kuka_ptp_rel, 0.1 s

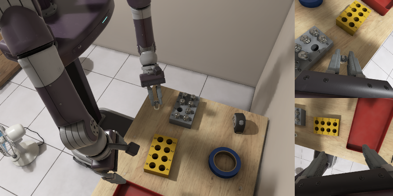R joints 34 31 32 84 27 34 99, 446 -379 1037, 17 19 -97, 41 -90 -11, 94. L joints -24 37 76 63 147 39 3, 407 -47 887, 39 -55 -74, -81 -58 0, 22. Torso joints 863. Camera 673 -585 1697, -30 53 -79, 91 41 -7

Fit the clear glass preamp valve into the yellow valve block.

R: PTP_REL {A1 0.00, A2 0.08, A3 -0.04, A4 -0.08, A5 -0.03, A6 0.05, A7 0.04}
L: PTP_REL {A1 -1.70, A2 -1.93, A3 -1.27, A4 0.89, A5 0.84, A6 -2.12, A7 1.56}
L: GRIP(12.5)
